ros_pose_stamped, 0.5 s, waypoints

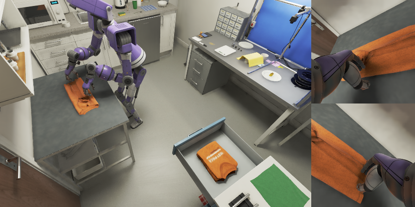R 434 -138 53, -15 0 -99, 99 2 -15, 38, tips 15 20 124, 21 73 125, 4 74 125, -13 74 121. L 380 110 54, -14 -5 -99, -94 -31 15, 43, tips 15 -18 124, 21 -76 125, 4 -76 125, -12 -76 122. Base. Camera 535 1196 973, -41 -52 -75, -79 61 0
right_pose: {position: {x: 0.4335, y: -0.1377, z: 0.0525}, orientation: {x: -0.700, y: -0.711, z: 0.052, w: 0.052}}
right_gripper: {position: 0.0378}
right_thumb: {thumb_x: 0.0154, thumb_y: 0.0205, thumb_z: 0.1242}
right_index: {index_x: 0.0209, index_y: 0.0730, index_z: 0.1254}
right_middle: {middle_x: 0.0040, middle_y: 0.0735, middle_z: 0.1249}
right_ring: {ring_x: -0.0125, ring_y: 0.0736, ring_z: 0.1215}
left_pose: {position: {x: 0.3803, y: 0.1100, z: 0.0543}, orientation: {x: 0.807, y: -0.586, z: -0.043, w: 0.059}}
left_gripper: {position: 0.0428}
left_thumb: {thumb_x: 0.0151, thumb_y: -0.0178, thumb_z: 0.1244}
left_index: {index_x: 0.0211, index_y: -0.0755, index_z: 0.1254}
left_middle: {middle_x: 0.0039, middle_y: -0.0758, middle_z: 0.1251}
left_ring: {ring_x: -0.0124, ring_y: -0.0762, ring_z: 0.1215}
base: {forward: 0.0000, left: 0.0000, turn_left: 0.000}

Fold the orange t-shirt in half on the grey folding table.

right_pose: {position: {x: 0.4123, y: -0.1547, z: 0.0662}, orientation: {x: -0.507, y: -0.861, z: 0.025, w: 0.039}}
right_gripper: {position: 0.0536}
right_thumb: {thumb_x: 0.0154, thumb_y: 0.0125, thumb_z: 0.1242}
right_index: {index_x: 0.0209, index_y: 0.0810, index_z: 0.1254}
right_middle: {middle_x: 0.0040, middle_y: 0.0815, middle_z: 0.1248}
right_ring: {ring_x: -0.0125, ring_y: 0.0816, ring_z: 0.1215}
left_pose: {position: {x: 0.4432, y: 0.0571, z: 0.0767}, orientation: {x: 0.605, y: -0.794, z: -0.038, w: 0.044}}
left_gripper: {position: 0.0542}
left_thumb: {thumb_x: 0.0151, thumb_y: -0.0118, thumb_z: 0.1244}
left_index: {index_x: 0.0211, index_y: -0.0815, index_z: 0.1254}
left_middle: {middle_x: 0.0039, middle_y: -0.0818, middle_z: 0.1250}
left_ring: {ring_x: -0.0124, ring_y: -0.0822, ring_z: 0.1215}
base: {forward: -0.0001, left: 0.0000, turn_left: 0.000}
